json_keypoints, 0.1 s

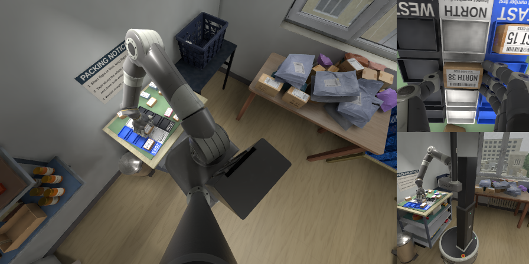R 531 154 56, -1 0 -100, -37 93 1, 77, tips 0 -51 176, 30 48 178, 0 49 178, -30 48 178. Base. Camera -18 120 983, 27 -24 -93, -66 -75 0
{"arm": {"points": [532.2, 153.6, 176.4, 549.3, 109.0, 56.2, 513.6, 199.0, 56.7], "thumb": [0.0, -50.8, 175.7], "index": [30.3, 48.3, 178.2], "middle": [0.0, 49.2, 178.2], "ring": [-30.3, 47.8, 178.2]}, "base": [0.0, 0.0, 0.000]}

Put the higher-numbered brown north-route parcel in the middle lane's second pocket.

{"arm": {"points": [532.1, 153.7, 175.2, 550.2, 107.0, 55.0, 512.9, 201.2, 55.5], "thumb": [0.0, -53.8, 175.7], "index": [30.3, 50.8, 178.2], "middle": [0.0, 51.8, 178.2], "ring": [-30.3, 50.3, 178.2]}}
